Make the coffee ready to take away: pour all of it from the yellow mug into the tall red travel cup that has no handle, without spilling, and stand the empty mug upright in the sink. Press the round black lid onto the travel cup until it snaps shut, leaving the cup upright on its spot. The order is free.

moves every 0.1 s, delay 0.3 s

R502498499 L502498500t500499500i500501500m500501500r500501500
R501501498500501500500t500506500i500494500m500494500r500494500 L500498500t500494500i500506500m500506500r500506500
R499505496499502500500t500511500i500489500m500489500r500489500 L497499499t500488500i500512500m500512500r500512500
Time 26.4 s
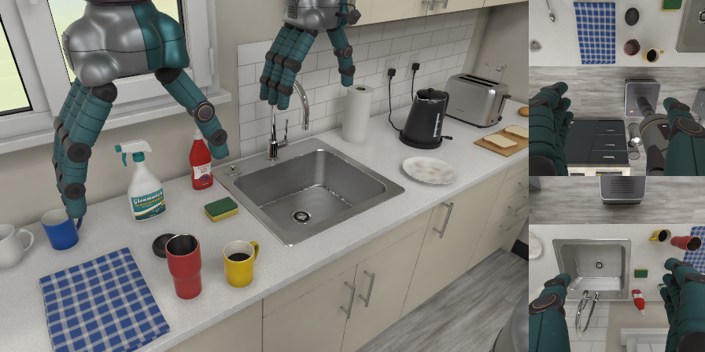C532 R530576475500600499417500444202t500381732i537616735m500616735r463616735e620474410 L456574372501600499583500555202t500620732i537383734m500383734r463383734e525456289

R494513491497504500500t500511500i500489500m500489500r500489500 L491501499t500489500i500512500m500512500r500512500
R489520486495508501500t500509499i500489499m500489499r500489499 L485502500t500491500i500511500m500511500r500511500
R486528482494512501500t500507499i500489499m500489499r500489499 L478503500t500493500i500511500m500511500r500511500
R485532480492514501500t500506500i500489500m500489500r500489500 L472505500t500494500i500511500m500511500r500511500
R484532479491516501500t500507500i500488500m500488500r500488500 L468505499t500494500i500511500m500511500r500511500
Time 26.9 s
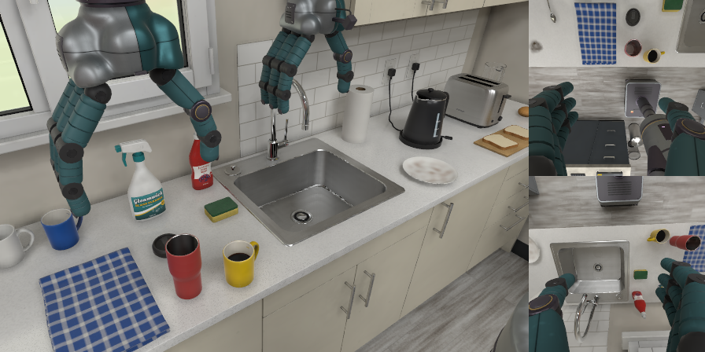C532 R528579472500600497415498448184t500392732i537604735m500604735r463604735e619475410 L453575372501600499583500555183t500608732i537396735m500396735r463396735e524456290

R485529480490517502500t500508500i500487500m500487500r500487500 L468505500t500493500i500511500m500511500r500511500
R487527481490517502500t500508500i500489500m500489500r500489500 L469505500t500492500i500511500m500511500r500511500
R489526483490517502500t500509499i500495500m500495500r500495500 L469505500t500491499i500511500m500511500r500511500
R489525484490517502500t500509499i500497500m500497500r500497500 L469505500t500491499i500511500m500511500r500511500
R489525484490517503500t500510500 L468505500t500490499i500505500m500505500r500505500
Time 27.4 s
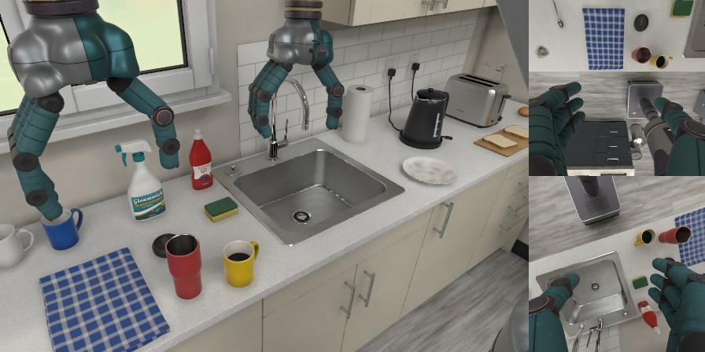C532 R519596462497598483404492474155t500403732i537585734m500585734r463585734e612481414 L437578373502600499583499555156t500598733i537413735m500413735r463413735e516461297

R489524484490517503500t500501500i500497500m500497500r500497500 L468505499t500490500i500504500m500504500r500504500
R490525484490517502500t500509501i500493500m500493500r500493500 L468505499t500489500
R489524484490517502500t500503500i500500501m500500501r500500501 L468505500t500499500
R489524484490517503500t500508500i500498500m500498500r500498500 L468505500t500491501i500507500m500507500r500507500
R489526483490517503500t500500499i500503500m500503500r500503500 L471504499t500497500i500501500m500501500r500501500
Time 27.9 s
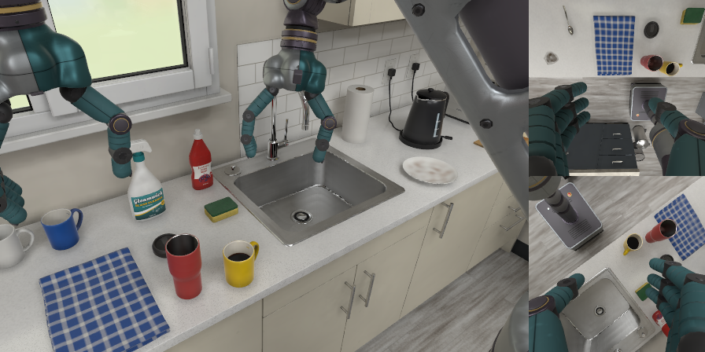C532 R512610453488594469401489507140t500413732i537580734m500580734r463580734e609488419 L420582372502600499583499555132t500584732i537425735m500425735r463425735e507469305

R490527483490517502500t500499500 L476503499t500492500i500503500m500503500r500503500
R489527482490517502500 L484502500t500498500i500497500m500497500r500497500
R489529483491517502500 L490501500t500499500
R488533481491517503500i500501500m500501500r500501500 L497499500
R486536480491517503500 L500498500
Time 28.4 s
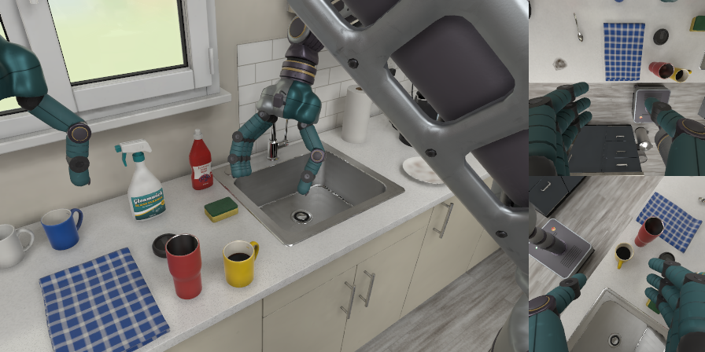C532 R505624444475588458408493539135t500417732i537580735m500580735r463580735e609494424 L404585372502600499583499555120t500576732i537428735m500428735r463428735e497479312

R487536481492515502500e494523513
R488534483494512502500e492523511
R492527488497508502500e493519509
R496517493
R499507497
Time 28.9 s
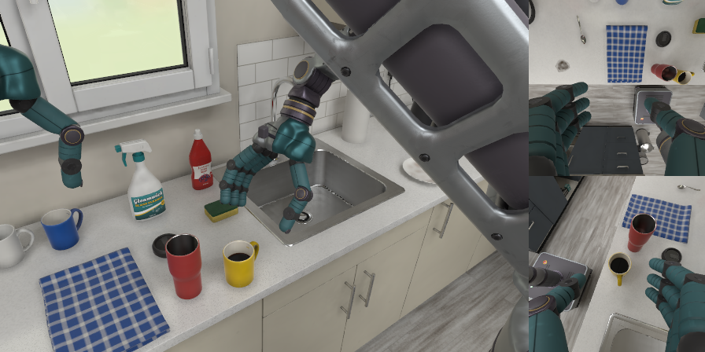C532 R497642434462580454423500564136t500416732i537581735m500581735r463581735e607502429 L402586372501600499583500555122t500576732i537426735m500426735r463426735e496480313

hold
R501498499500500501500
hold
hold
hold
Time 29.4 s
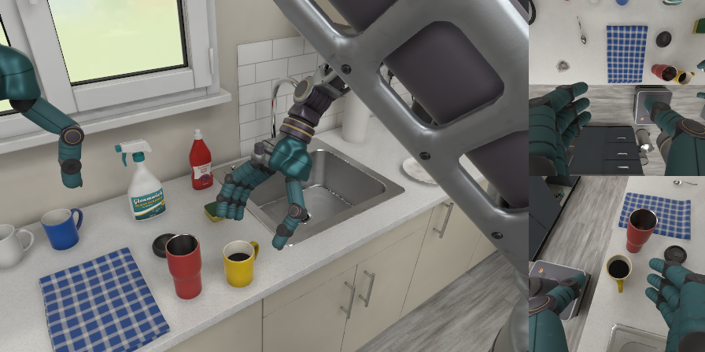C532 R495649431459579455426500567137t500416732i537581735m500581735r463581735e605507431 L402586372501600499583500555122t500576732i537426735m500426735r463426735e496480313

hold
R503497500 L504496499
R503496500 L504495499
hold
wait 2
R500503498t500502500i500499500m500499500r500499500
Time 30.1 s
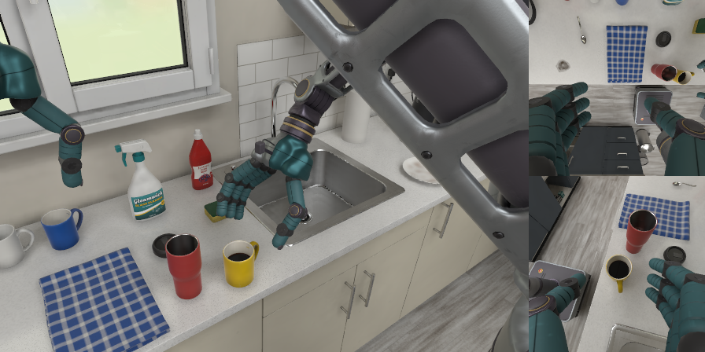C532 R495649431458579454426500567137t500416732i537581735m500581735r463581735e606507432 L402585372501600499583500555122t500576732i537426735m500426735r463426735e496479312

R498508496t500504500
R495517493t500512500i500494500m500494500r500494500
R492524491t500504500i500495500m500495500r500495500
R490531489t500502500i500495500m500495500r500495500
R489532488t500502500i500495500m500495500r500495500
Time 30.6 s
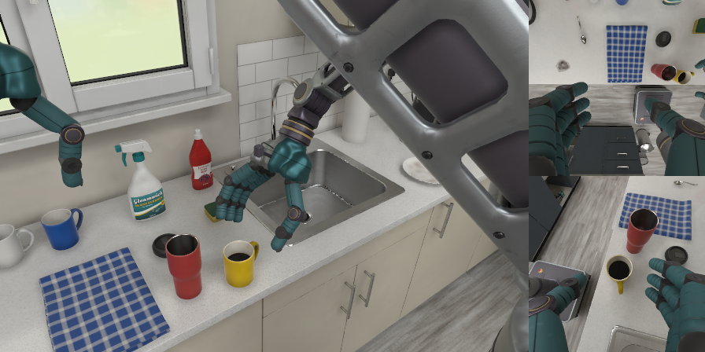C532 R494651430459579454426500567134t500418732i537580735m500580735r463580735e605508432 L402585372501600499583500555122t500576732i537426735m500426735r463426735e496480312

R490528489t500501500i500495500m500495500r500495500
R492522492t500504500i500495500m500495500r500495500
R496516494i500495500m500495500r500495500
R498511495t500505500i500495500m500495500r500495500
R499505498i500495500m500495500r500495500 L503498500
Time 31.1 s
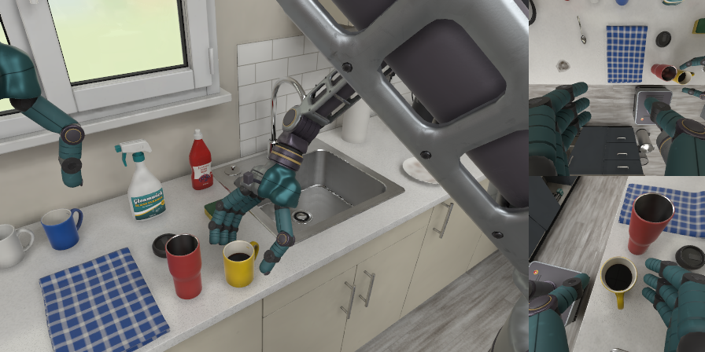C532 R488667425459579453426501567120t500424732i537572735m500572735r463572735e598520433 L402585372501600499583500555122t500576732i537426735m500426735r463426735e496479312

R500502499t500504500i500495500m500495500r500495500
Rt500504500 L502498500
R501499499t500504500i500498500m500498500r500498500
Ri500498500m500498500r500498500
Rt500507500i500496500m500496500r500496500
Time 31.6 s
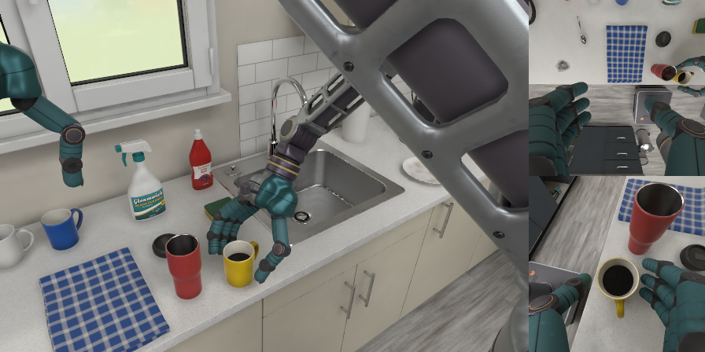C532 R486672423459579454426500567108t500429732i537565735m500565735r463565735e596524434 L403585372501600499583500555122t500576732i537426735m500426735r463426735e496479312

Rt500502500i500498500m500498500r500498500
Rt500506500i500493500m500493500r500493500
Rt500510500i500489500m500489500r500489500
Rt500512500i500488500m500488500r500488500
Rt500512500i500488500m500488500r500488500
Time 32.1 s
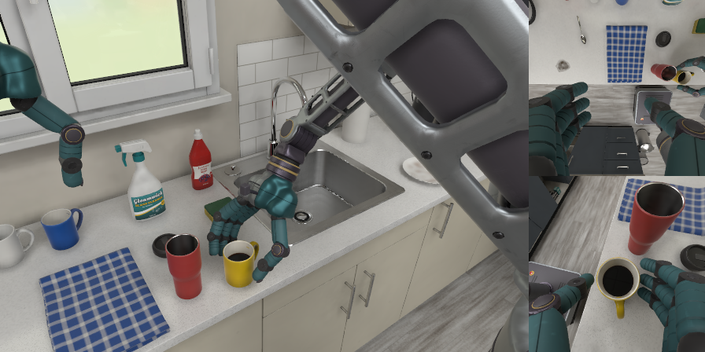C532 R486672423458579454426500567099t500434732i537561735m500561735r463561735e596524434 L402585372501600499583500555122t500576732i537426735m500426735r463426735e496480312

Rt500512500i500488500m500499500r500488500
Rt500512500i500488500m500501500r500488500
Rt500503499i500499499m500497499r500499499
Rt500511497i500498499m500489498r500497498
Rt500520494i500493497m500484497r500492497
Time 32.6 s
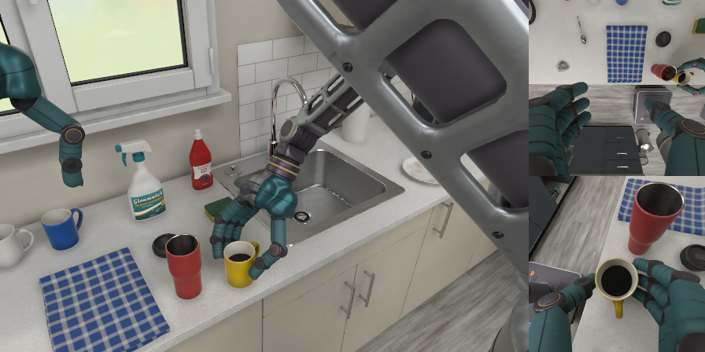C532 R486672423459579454426500567074t500449732i537544735m500551735r463544735e596524434 L402585372501600499583500555122t500576732i537426735m500426735r463426735e496480312

Rt500525493i500490498m500483497r500488498
Ri500491498m500483497r500489498
Rt500525494i500489498m500481497r500487498
Rt500525493
Ri500490498r500488497
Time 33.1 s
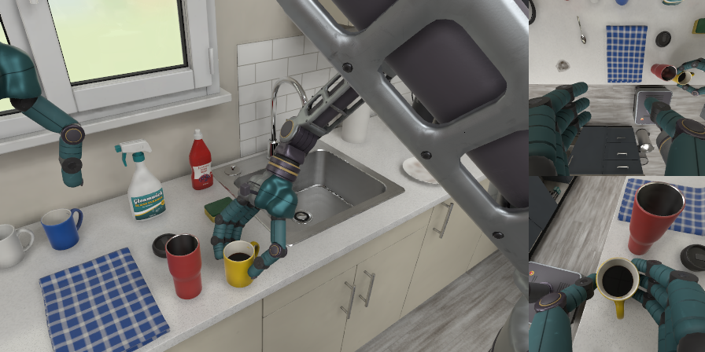C532 R486672423458579454426500567071t500451731i537541734m500550734r463543734e596524434 L402585372501600499583500555122t500576732i537426735m500426735r463426735e496480312

hold
hold
R501494500
R501489500
R500479501
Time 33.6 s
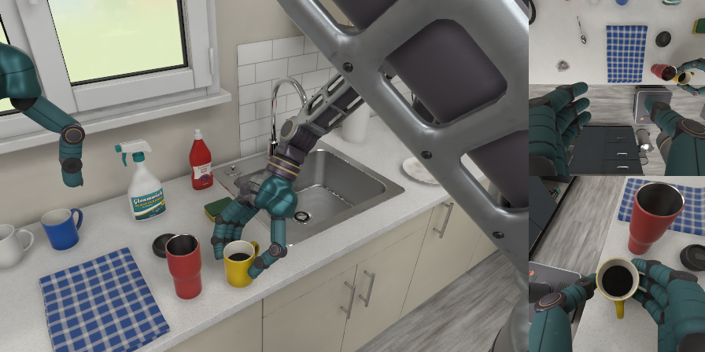C532 R486672423458579455426500567070t500451731i537541734m500550735r463542734e596524434 L402585372501600499583500555122t500576732i537426735m500426735r463426735e496480312

R499470502501500499500
R498459504503500498500
R496452505506499497500
R493447510510499495500
R488447513513499493500
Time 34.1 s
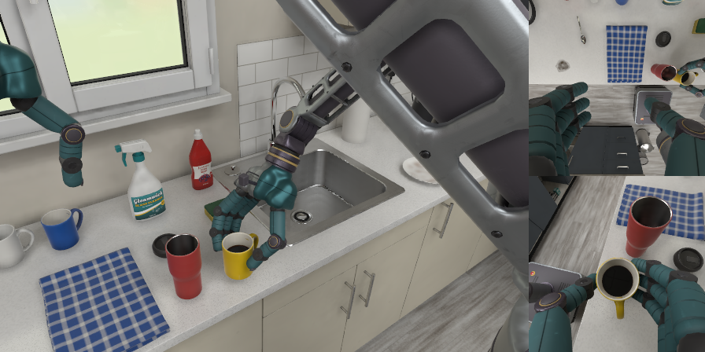C532 R485664424459579455426500568070t500451731i537541734m500550735r463542734e597519432 L402585372501600499583500555122t500576732i537426735m500426735r463426735e496480312

R481455521514499492500
R474466527515499492500 L502498499
R467482525515500492500
R463493514513500493500
R469500496511500495500
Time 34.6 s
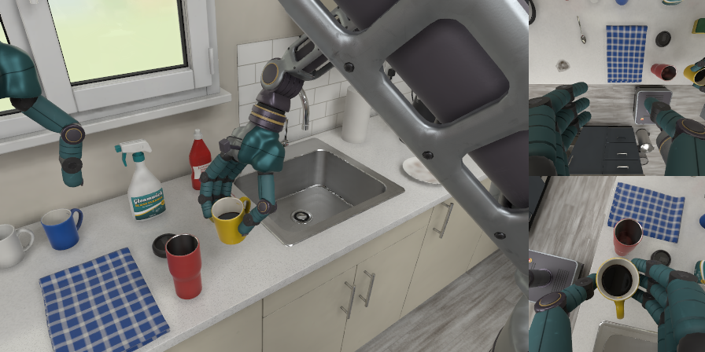C532 R479641432467590471426494567070t500451731i537541734m500550735r463542734e591500416 L403585372501600499583500555122t500576732i537426735m500426735r463426735e496479312

R479501485509500498500e472507469
R490500482506500500500
R497498488504500501500 L504496499
R500496495 L503497501
hold
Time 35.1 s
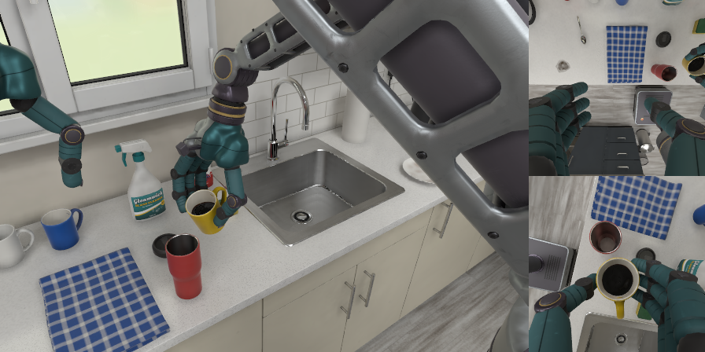C532 R464640434477596487425491565070t500451731i537541734m500550735r463542734e573504399 L402585372501600499583500555122t500576732i537426735m500426735r463426735e496479312

hold
R501498499 L501498499
hold
hold
hold
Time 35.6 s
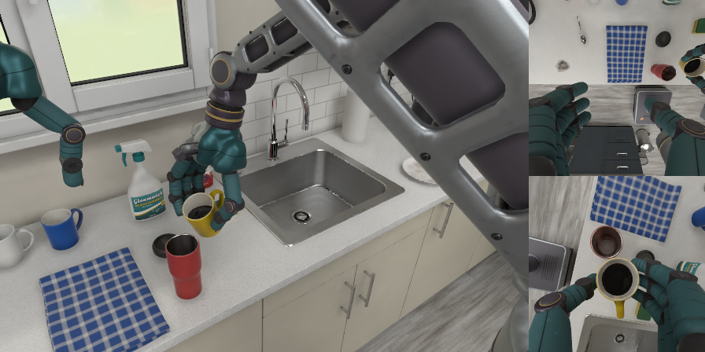C532 R463641432476596489425489565070t500451731i537541734m500550735r463542734e572503395 L402585372501600499583500555122t500576732i537426735m500426735r463426735e496480312

R503496499
hold
hold
hold
Re497507504
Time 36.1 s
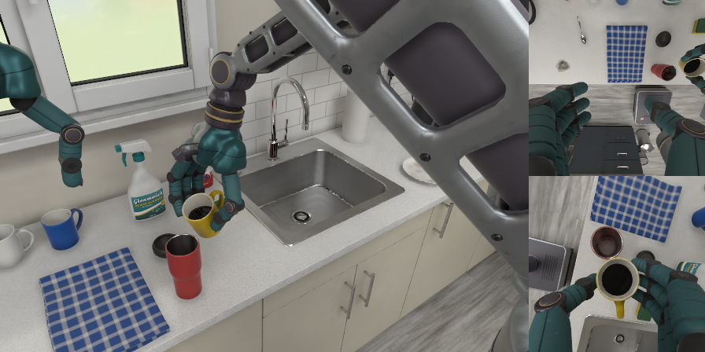C532 R463641431476596489425489565070t500451731i537541734m500550735r463542734e572503395 L402585372501600499583500555122t500576732i537426735m500426735r463426735e496480312

Re502508512
Re507509519
Re509510523
R502496500e509511523
Re509512523
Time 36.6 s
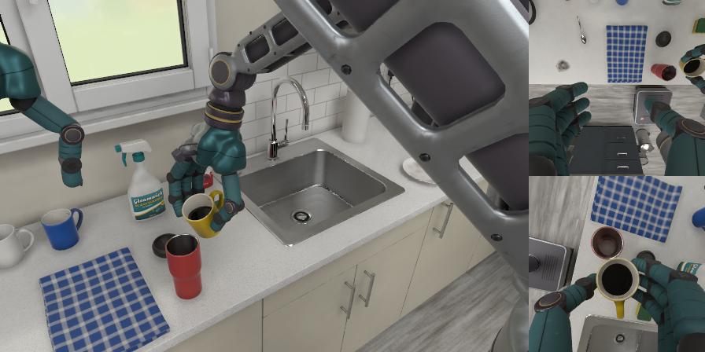C532 R463641431476596489425489565070t500451731i537541734m500550735r463542734e573503397 L402585372501600499583500555122t500576732i537426735m500426735r463426735e496480312

Re509514523
Re509515523
R502496500499500501500e509516523
Re509518524
Re509518522
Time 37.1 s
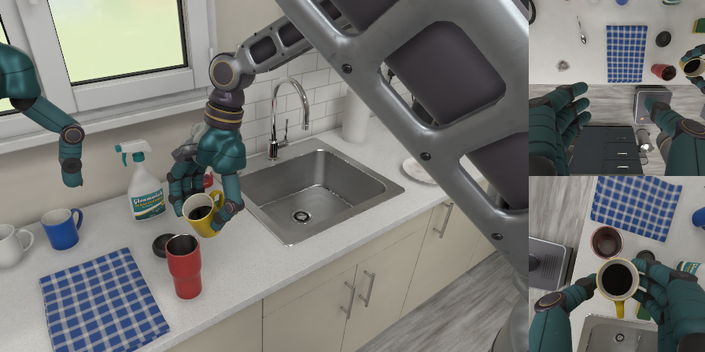C532 R464641431477597490425489565070t500451731i537541734m500550735r463542734e579505407 L402585372501600499583500555122t500576732i537426735m500426735r463426735e496480312

Re508519521
R501496499500500500500e503517515
R500496499502499499500e496511503
R498495497506498498500e486503489
R497494495511497495500e475498475
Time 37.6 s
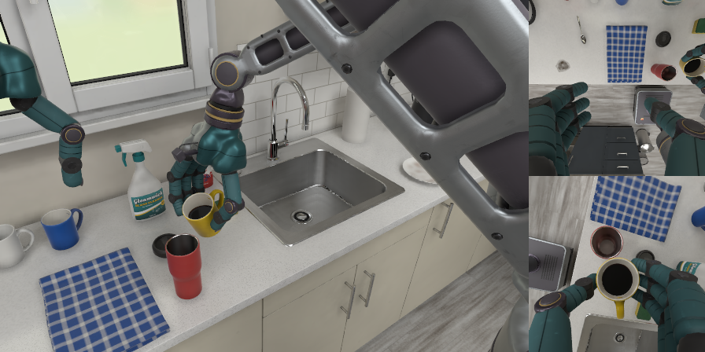C532 R464641431476597489425489565070t500451731i537541734m500550735r463542734e584511418 L402585372501600499583500555122t500576732i537426735m500426735r463426735e496480312

R495492494515497493500e469496466
R494492494516496492500
R496494494516496492500
R496494495515495494500
R497494495513495495500
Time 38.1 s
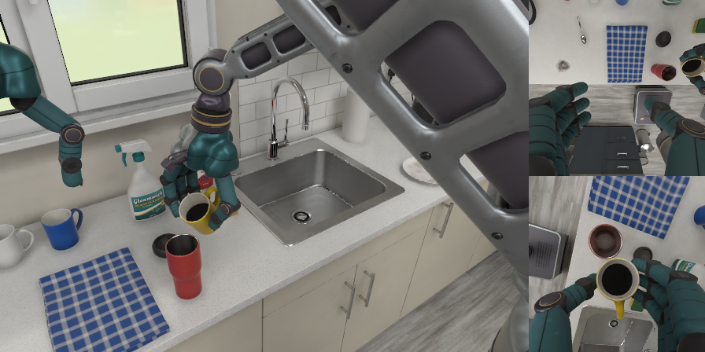C532 R462639431484599504421485560070t500451731i537541734m500550735r463542734e579510411 L402585372501600499583500555122t500576732i537426735m500426735r463426735e496479312

R498494496512496496500 L503497500
R498494495512496497500t500525494m500480496
R498494495512496497500
R499495495512495496500
R498495495512496496500
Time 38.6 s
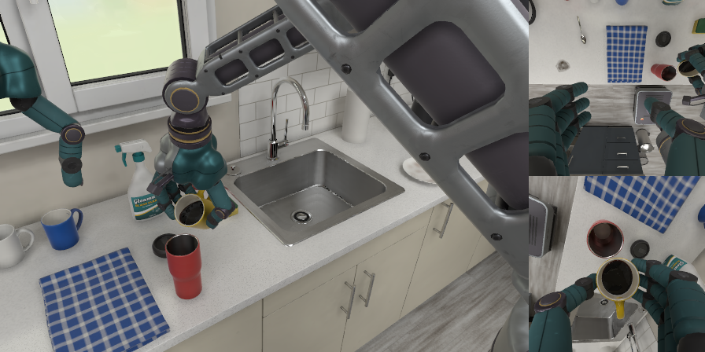C532 R459638430493597525415481550070t500451731i537541734m500550735r463542734e568508395 L402585372501600499583500555122t500576732i537426735m500426735r463426735e496479312

R498495495511496497500
R498494496511496498500
R499495495512495497500
R499495494512496497500
R499496493512496498500 L502498499
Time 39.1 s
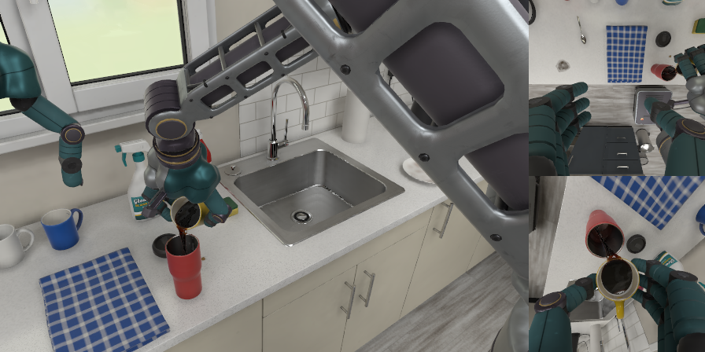C532 R458637428496591541411477540070t500451732i537541734m500550735r463542734e562507382 L402585372501600499583500555122t500576732i537426735m500426735r463426735e496480312

R499495494512496498500
R499495494512496498500
R499495494512496498500
R500496493512496498500
R500496493512495498500
